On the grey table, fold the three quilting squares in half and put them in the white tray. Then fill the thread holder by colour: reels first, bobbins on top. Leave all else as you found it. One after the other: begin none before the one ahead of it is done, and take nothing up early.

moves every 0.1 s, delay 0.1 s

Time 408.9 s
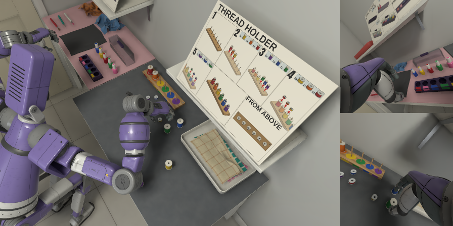C556 R491746408504600502590496544044t515517624i521576625m504576626r487576622e462735332 L351721504516594530457534417040t515481624i521426626m504426625r487426622e269724481

R508503454500509501500
R508504454499509500500
R508504456499508500500
R508505457500507500500e481510476
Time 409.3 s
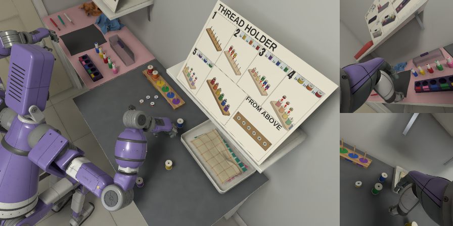C556 R495747388504600501595496532044t515517624i521576625m504576626r487576622e454737318 L351721504516594530457534417040t515481624i521426626m504426625r487426622e269724481

R507505460500507500500
R506506465500507500500
R506506470499506500500
R506506473499505500500
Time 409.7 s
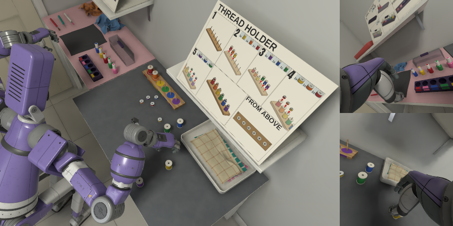C556 R498750372503600501597496522044t515517624i521576625m504576626r487576622e446741308 L351721504516594530457534417040t515481624i521426626m504426625r487426622e269723481

R506507478500504500500
R505508481500503500500
R504508486500502500500
R503507489500502500500
